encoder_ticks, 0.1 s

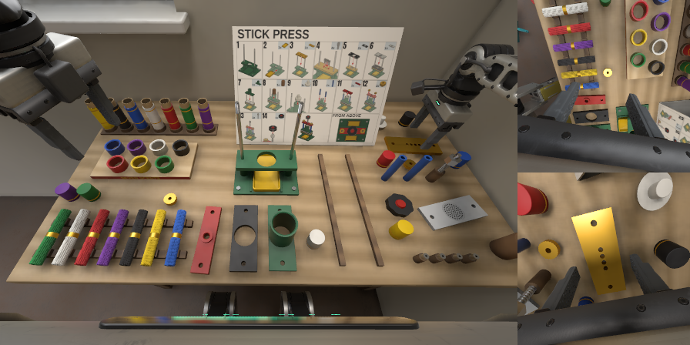R joints 74 45 -82 40 -95 79 -91, 547 -464 51, 0 0 -100, 100 -7 0, 75. L joints 86 65 -68 123 -81 107 -51, 351 261 247, 0 0 -100, 94 -34 0, 69. Torso joints 381. Base. Head 0 55. Camera 112 0 483, 57 0 -82, 0 -100 0
2890,2558,1116,2503,967,2948,1011,75,3026,2792,1275,3448,1125,3260,1464,69,381,0,0,2048,2049,2674

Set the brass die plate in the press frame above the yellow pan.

2911,2571,1096,2527,979,2957,1024,75,3054,2787,1274,3439,1147,3276,1467,69,361,0,0,2048,2048,2674
